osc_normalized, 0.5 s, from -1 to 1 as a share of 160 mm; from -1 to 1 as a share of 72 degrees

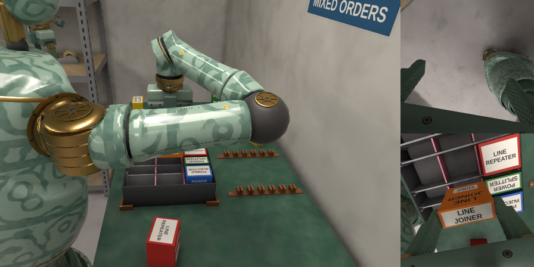R 377 -164 184, 0 -1 -100, 74 -68 1, 69. L 339 461 232, 0 0 -100, 0 -100 0, 110. Base. Camera -82 -654 558, 67 56 -49, 66 -75 5

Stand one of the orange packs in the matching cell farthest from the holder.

[0.008, 0.664, -0.084, 0.002, 0.003, 0.006, -0.16, 0.000, 0.000, 0.000, 0.000, 0.000, 0.000, -1.00, 0.000, 0.000, 0.000]
